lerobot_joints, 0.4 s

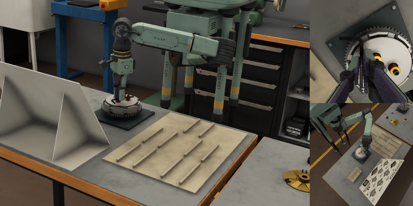R joints -54 106 74 109 69 99 -30, 665 -30 99, 0 0 -100, -49 -87 0, 5. Torso joints 603. Base. Camera 1826 771 655, -80 -45 -38, -51 86 5
{"j1.pos": -53.7, "j2.pos": 106.0, "j3.pos": 74.0, "j4.pos": 108.8, "j5.pos": 69.2, "j6.pos": 99.3, "j7.pos": -29.7, "grip.pos": 4, "t1.pos": 602.5, "forward.pos": 0.0, "left.pos": 0.0, "turn_left.pos": 0.0}

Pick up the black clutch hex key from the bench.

{"j1.pos": -54.6, "j2.pos": 104.4, "j3.pos": 75.6, "j4.pos": 110.4, "j5.pos": 71.5, "j6.pos": 97.7, "j7.pos": -28.7, "grip.pos": 17, "t1.pos": 602.6, "forward.pos": 0.0, "left.pos": 0.0, "turn_left.pos": 0.0}
